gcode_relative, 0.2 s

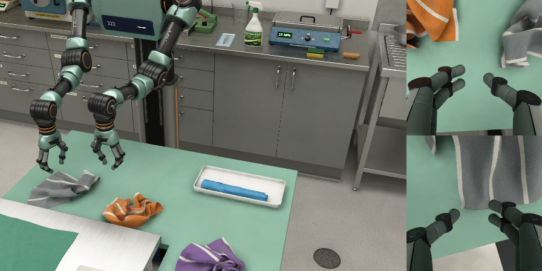R 599 -98 902, 2 0 -100, 97 -24 1, 42, tips 0 -30 145, 12 29 147, -12 29 148. L 593 138 968, 0 0 -100, -8 -100 0, 26, tips 0 22 145, 12 -21 146, -12 -21 147. Base. Camera 1642 838 1884, -79 -27 -55, -33 95 1

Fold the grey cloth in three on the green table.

T1 G91 G1 X1.9 Y1.3 Z-1.5 A0.0 B-0.1 C-0.4 S40.6
T1 M100 (middle) 0.0 -1.1 -1.0
T2 G91 G1 X0.0 Y0.0 Z0.0 A0.0 B0.0 C0.0 S26.1
